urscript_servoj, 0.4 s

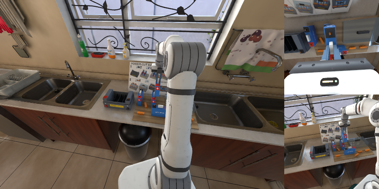R joints 16 23 85 0 73 8, 591 -154 263, 0 0 -100, -41 -91 1, 12. Torso joints 533. Base. Camera 5 128 673, 73 -19 -66, -26 -97 0
servoj([0.2800, 0.3927, 1.4758, -0.0051, 1.2761, 0.1483])
rq_move(228)
set_torso([0.533])
set_base([0.000, 0.000, 0.0000])

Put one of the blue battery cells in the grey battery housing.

servoj([0.0870, 0.4208, 1.4112, -0.0039, 1.3081, 0.3404])
rq_move(255)
